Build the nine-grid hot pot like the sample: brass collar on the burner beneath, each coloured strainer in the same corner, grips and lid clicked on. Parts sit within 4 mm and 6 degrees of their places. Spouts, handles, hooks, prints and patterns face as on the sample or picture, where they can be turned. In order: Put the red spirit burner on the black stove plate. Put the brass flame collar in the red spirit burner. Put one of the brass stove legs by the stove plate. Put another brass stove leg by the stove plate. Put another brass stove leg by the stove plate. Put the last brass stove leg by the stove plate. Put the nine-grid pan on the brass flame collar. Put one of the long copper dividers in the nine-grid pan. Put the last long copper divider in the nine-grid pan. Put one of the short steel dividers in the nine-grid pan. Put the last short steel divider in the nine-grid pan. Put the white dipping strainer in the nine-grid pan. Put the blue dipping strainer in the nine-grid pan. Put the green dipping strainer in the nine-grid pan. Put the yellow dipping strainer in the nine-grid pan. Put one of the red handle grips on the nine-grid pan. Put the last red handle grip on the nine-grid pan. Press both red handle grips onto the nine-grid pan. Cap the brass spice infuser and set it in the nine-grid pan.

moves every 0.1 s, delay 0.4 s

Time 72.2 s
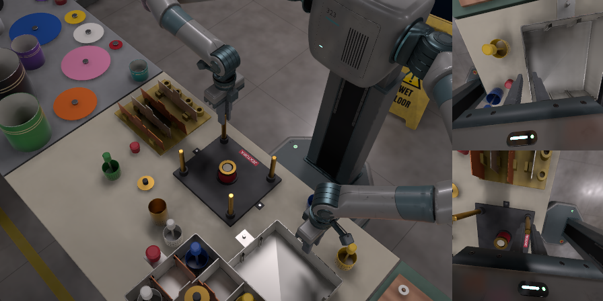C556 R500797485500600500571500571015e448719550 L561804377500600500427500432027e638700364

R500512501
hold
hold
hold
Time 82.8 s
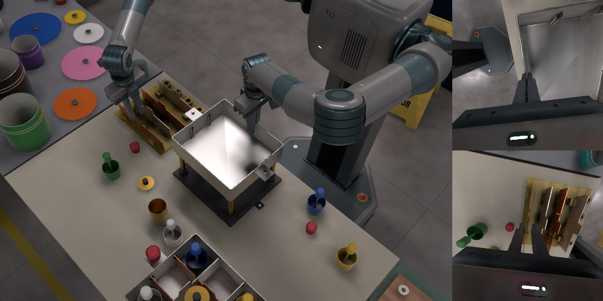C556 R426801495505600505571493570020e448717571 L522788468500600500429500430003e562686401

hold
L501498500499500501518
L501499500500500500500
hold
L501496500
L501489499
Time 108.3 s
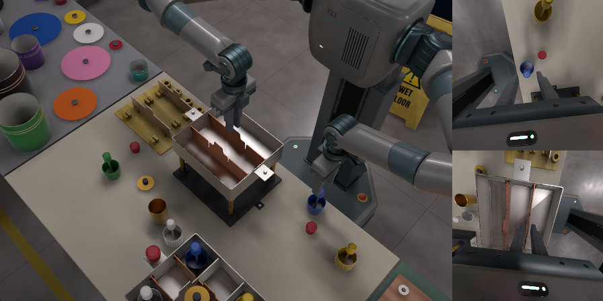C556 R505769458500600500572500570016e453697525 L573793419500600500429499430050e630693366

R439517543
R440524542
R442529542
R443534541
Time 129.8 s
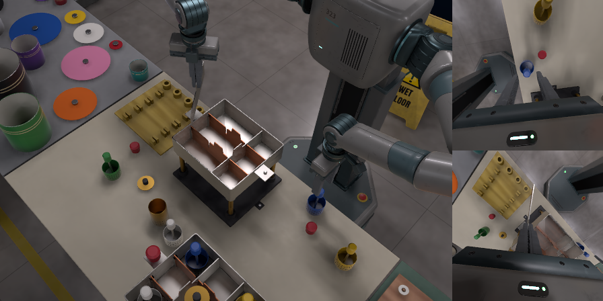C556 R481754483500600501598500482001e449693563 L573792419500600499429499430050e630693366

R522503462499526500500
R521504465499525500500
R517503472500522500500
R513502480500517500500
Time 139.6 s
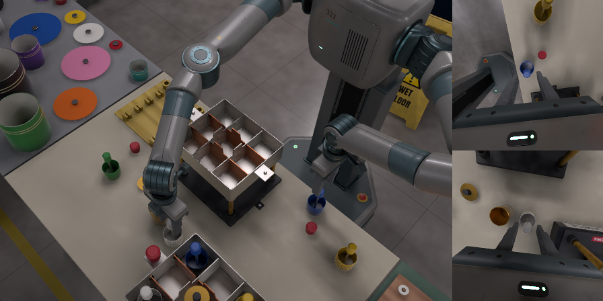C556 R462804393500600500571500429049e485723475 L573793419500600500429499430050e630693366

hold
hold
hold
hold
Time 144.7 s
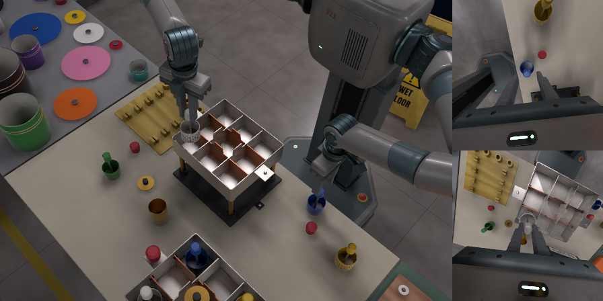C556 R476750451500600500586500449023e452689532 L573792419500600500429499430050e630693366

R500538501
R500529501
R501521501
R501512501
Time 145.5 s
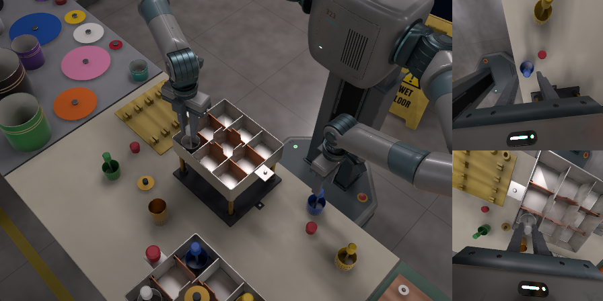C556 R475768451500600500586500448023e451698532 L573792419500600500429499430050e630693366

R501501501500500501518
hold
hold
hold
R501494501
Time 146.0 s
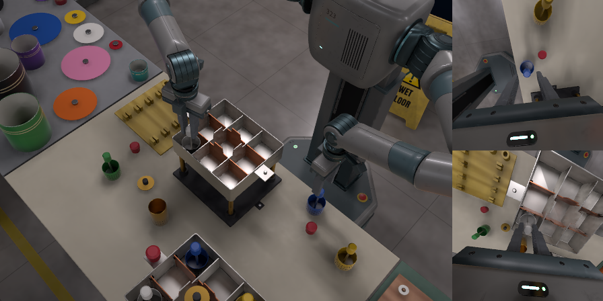C556 R475769451500600500586500449023e451699532 L573792419500600500429499430050e630693366

R501485501
R495474501
R486464501499500499500
R471469501
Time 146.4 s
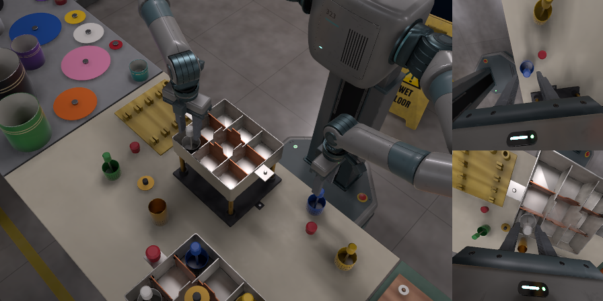C556 R475770451499600500586500448041e451699532 L573793419500600500429499430050e630693366

R453484502
R440505503500499500500 L500503502
R433520503 L500509503
R432528502500499501509 L500517503
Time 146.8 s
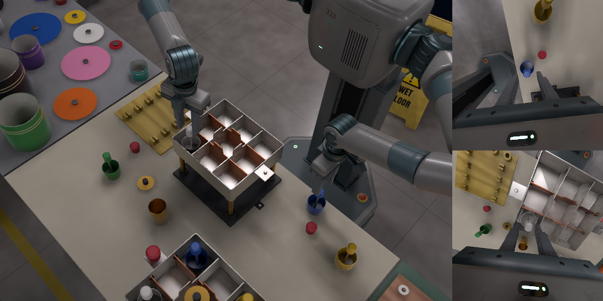C556 R474764451499600500586500449041e451696533 L573792419500600500429499430050e630693366

R432532502 L501524503
R433534502e499519495 L501527502500499500500
R434536502e500520490 L502525501
R435538502e501520485 L501519501
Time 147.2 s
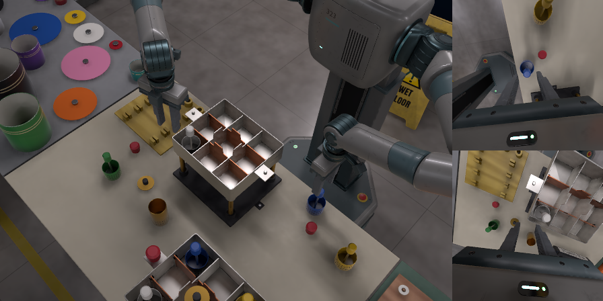C556 R458762451501600499586499449041e450697536 L573793420500600499429499430050e630694366

R436539502 L501513501500500500500
R438540502 L500508501500500500463
R441541502
R450536502
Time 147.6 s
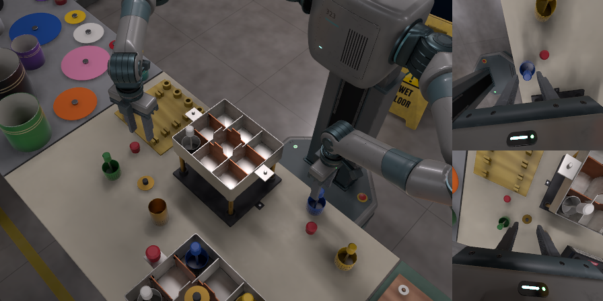C556 R437772451501600499586499449050e450703536 L573801420500600500429500429050e627700365

R463529501500499502500
R476520501
hold
R495504501500500501500
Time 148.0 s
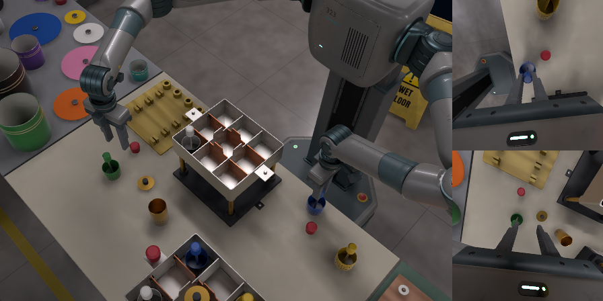C556 R418784451501600499586499449050e450709530 L573804420500600500429500429023e626702365

hold
hold
hold
R501499500
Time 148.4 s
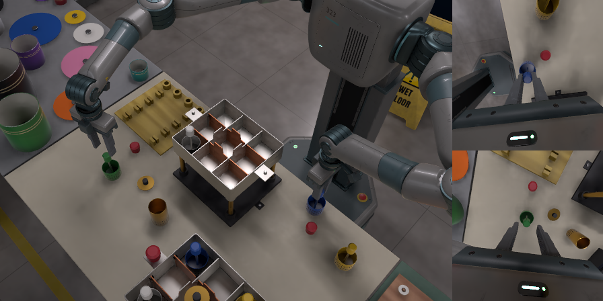C556 R408792452500600500587500450050e452714525 L573804420500600500429500429023e626702365

L501496500
L501487500
L497472503
L492454508
L486441513e489457507
L480434517e482451511
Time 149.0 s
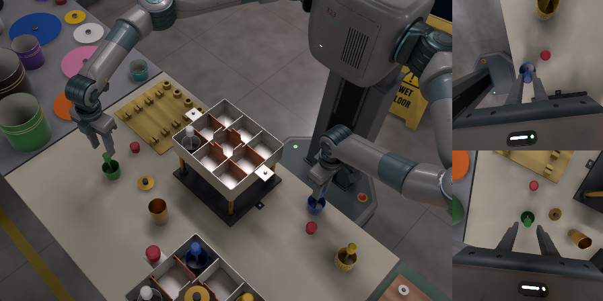C556 R407793452500600500587500450050e452715524 L573804420500600500429500429023e626702365

L477431520e479448514
L474430522e478449516
L473430524e477452518
L471431525e476453521
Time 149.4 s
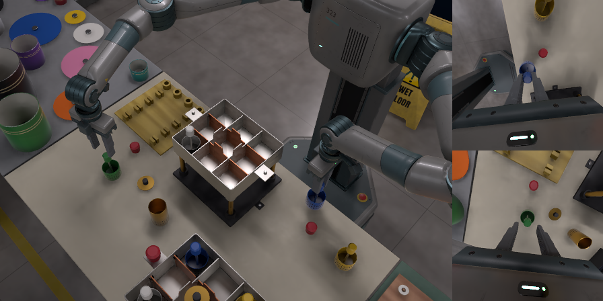C556 R407792451500600500587500450050e452714524 L571794422500600500429500429023e626695366

L469433527500501500500e474455523
L466437530e470458525
L461442533e463463528
L456449537e456468531
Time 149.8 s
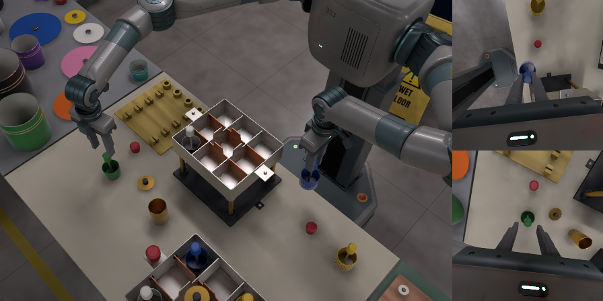C556 R407793451500600500587500450050e452715524 L563772428500600500429500429023e619679370

L451458541e450474534
L447468544e444480537
L444479547e441487539
L442489548e438494541
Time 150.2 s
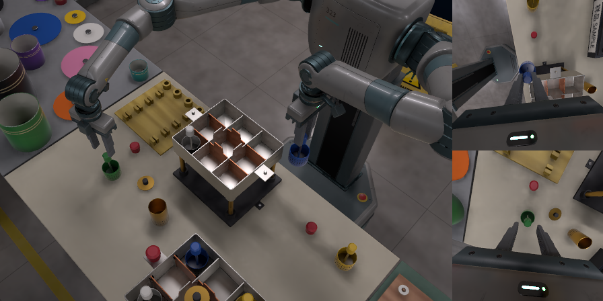C556 R407792451500600500587500450050e452715524 L552753436500600499429500430023e610665378

L441498549e438501543
L441504549e439507544
L443511548e441512544
L444516546e444517544
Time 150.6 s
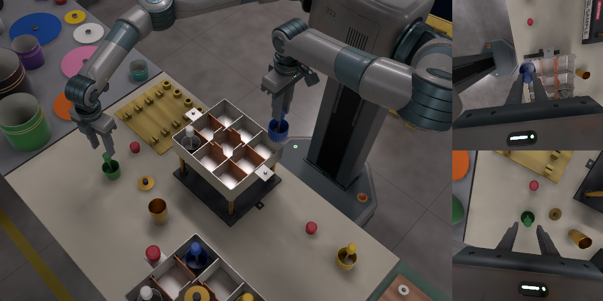C556 R407793452500600500587500450050e452715524 L536742449501600499429500430023e594657390

L451520541e451519540
L460521533500501501500e460520533
L472517523e472516523
L484511513
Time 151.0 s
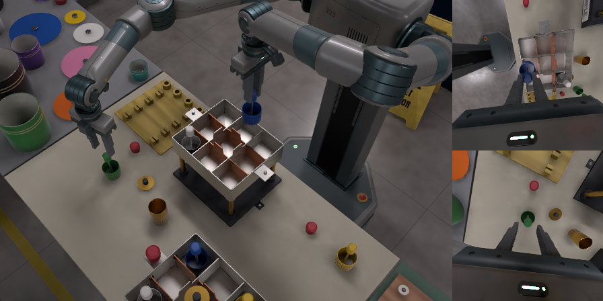C556 R407793452500600500587500450050e452715524 L518742464501600500429501430023e574657404

hold
hold
hold
hold
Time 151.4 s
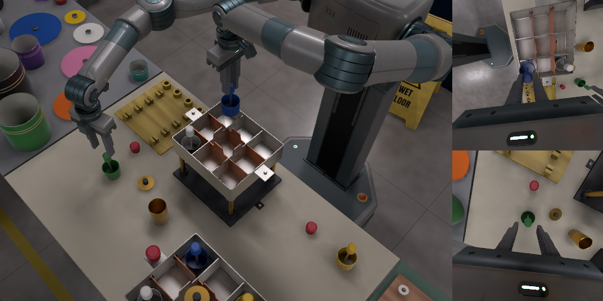C556 R407793452500600500587500450050e452714524 L503748475501600499428500430023e561662415

hold
hold
hold
hold
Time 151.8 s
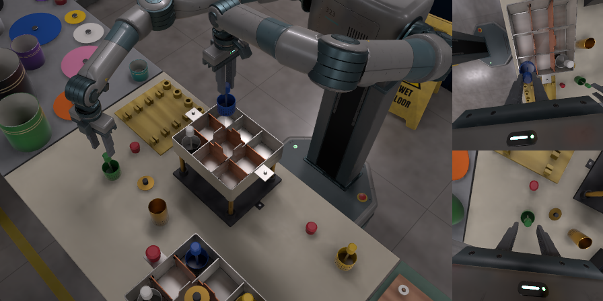C556 R407793452500600500587500450050e452714524 L501749477500600500428500430023e559663417

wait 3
L502499500
hold
hold
L502506500500500501500
L502515500
L502529500
L501539500
L501542500
L501538500
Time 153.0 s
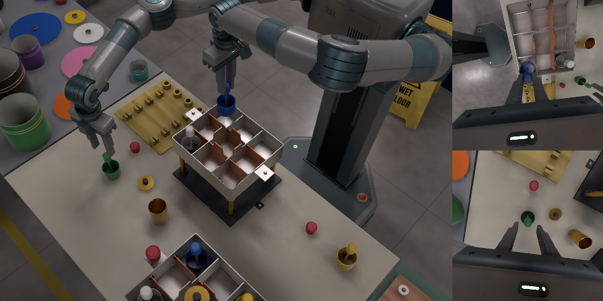C556 R407793452500600500587500450050e452714524 L501750477500600499428500430023e559663417

L502529500
L502520500
L503512500
hold
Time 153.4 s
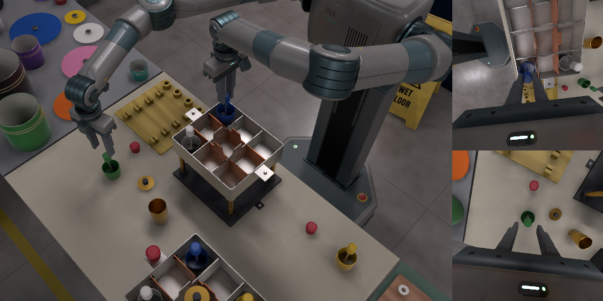C556 R407793452500600500587500450050e452714524 L501762477500600499428500430023e556669416

hold
hold
hold
L501499500
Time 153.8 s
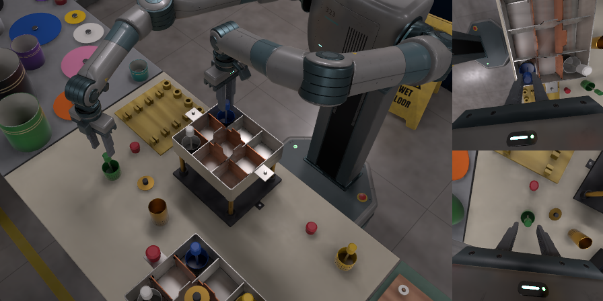C556 R407793452500600500587500450050e452714524 L501768476500600499428499431023e554673416

hold
hold
hold
hold
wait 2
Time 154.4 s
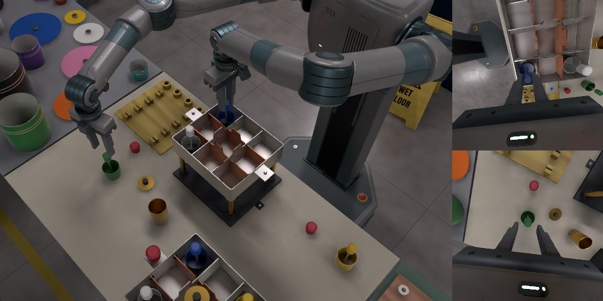C556 R407793452500600500587500450050e452714524 L501768476500600500428500430023e554674416

hold
L502499500500500500518
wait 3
L502497500
L501490500
L503481498500500501500
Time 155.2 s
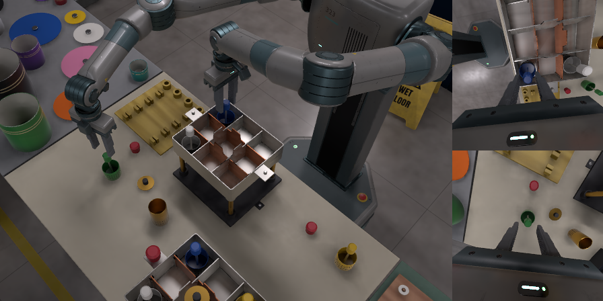C556 R407793452500600500587500450050e452714524 L501768476500600500428500431041e554673416

L510471490
L521467479
L533475464
L543487454
L549501446e547498450
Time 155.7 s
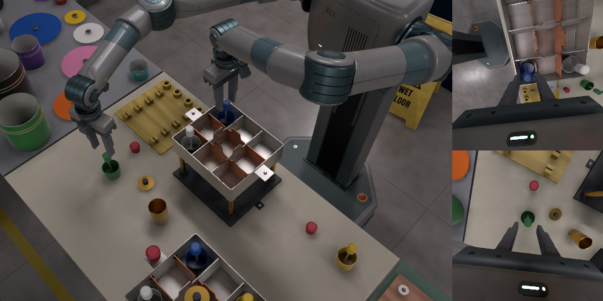C556 R407793452500600500587500450050e452714524 L502765476500600500428499431041e555672416

L551509444500499500509e550502450
L552513444e552506451
L552515445500499499500e554510453
L552517445e556513455
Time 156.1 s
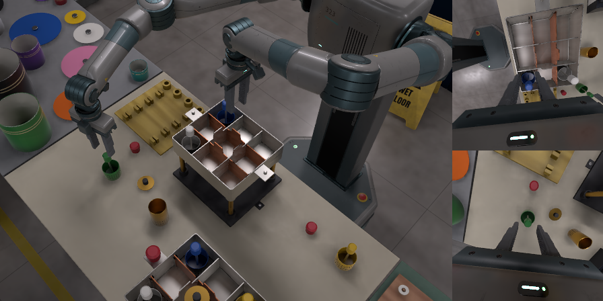C556 R407793452500600500587500450050e452714524 L511759466499600500428499431041e564667407

L552518445e559515457
L551519444e561516460
L551519444e564518463
L551519445e565519467
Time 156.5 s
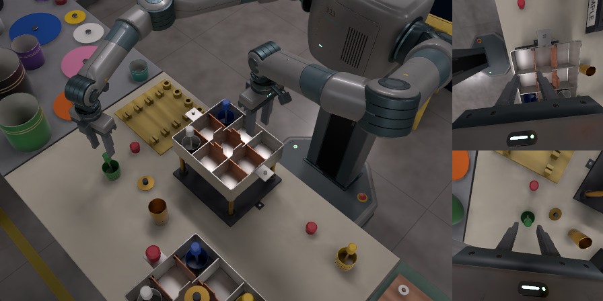C556 R407793452500600500587500450050e452714524 L526763448499600500429499430050e580668392

R502500501 L551520445e568521470
R502505501 L551520445e570522474
R502513501 L551521445e572523478
R502522501 L550521446e572524482
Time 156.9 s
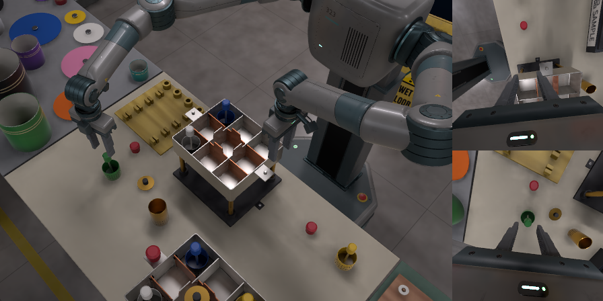C556 R407793452500600500587500450050e452714524 L541768431499600500429499430050e599672379

R502526501 L550522446e571523487
R502526501 L550523446e571525491
R502522501500500500500 L550524446e570526495
R501515501 L550525447500499500500e566526500
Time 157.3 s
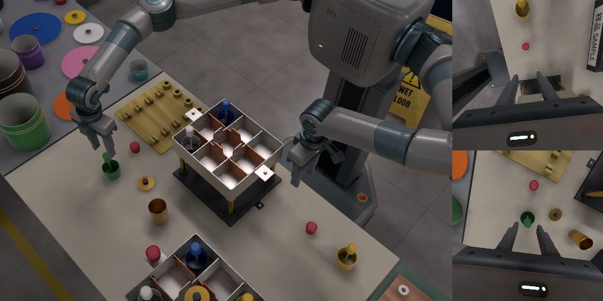C556 R407795452500600500587500450050e452715524 L557775414499600500429500430050e621678370

R501509501500500500463 L549525447
L546525449e559531505
R501501501 L543524454e552532507
L535521463e538527506
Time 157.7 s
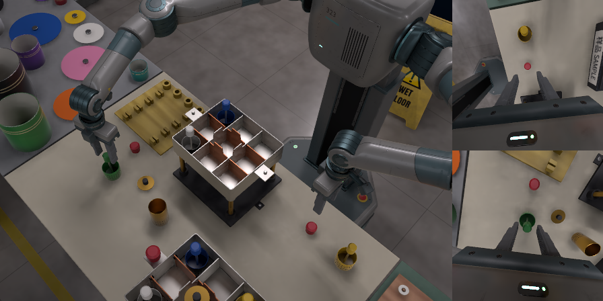C556 R408803452500600500587500450050e453720523 L572782397499600500429500430050e644686367

L525515473
L514508485
L507504493499500499500
hold
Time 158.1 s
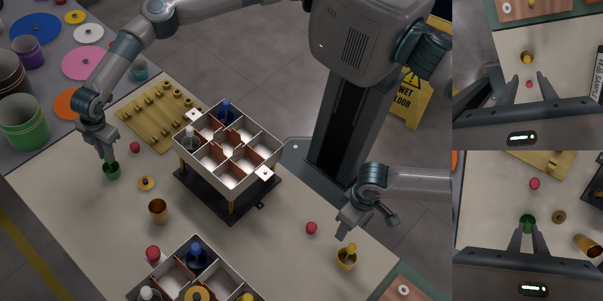C556 R408804452500600500587500450023e453721523 L586790381499600501429500429050e664695368

hold
hold
hold
hold
